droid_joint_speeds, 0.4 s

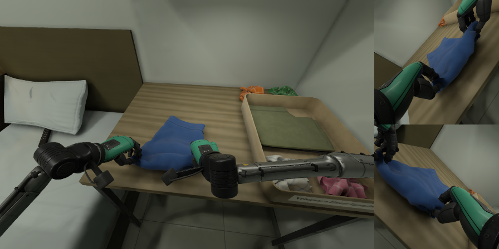R joints 78 42 -97 133 18 -83 89, 416 -30 843, 17 3 -98, 97 15 17, 2, tips 19 42 123, 18 61 127, 3 57 125, -13 51 122, -27 52 109. L joints -2 44 -3 136 42 -64 4, 424 180 844, 14 -9 -99, -85 49 -17, 1, tips 15 -44 121, 22 -60 126, 5 -61 126, -13 -53 122, -27 -54 109. Torso joints 221. Base. Head 0 35. Camera 154 0 1274, 72 0 -70, 0 -100 0

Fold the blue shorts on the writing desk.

[-0.08, -0.01, -0.12, 0.01, -0.17, -0.01, 0.09, 1.00, 0.000, 0.000, 0.000, 0.000, 0.000, 0.000, 0.000, 0.000, 0.000, 0.000, 0.000, 0.000, 0.000, 0.000, 0.000, -0.21, -0.02, 0.02, 0.02, -0.09, 0.15, -0.04, 1.00, 0.000, 0.000, 0.000, 0.000, 0.000, 0.000, 0.000, 0.000, 0.000, 0.000, 0.000, 0.000, 0.000, 0.000, 0.000, 0.001, 0.000, 0.000, 0.000, 0.00, 0.00]
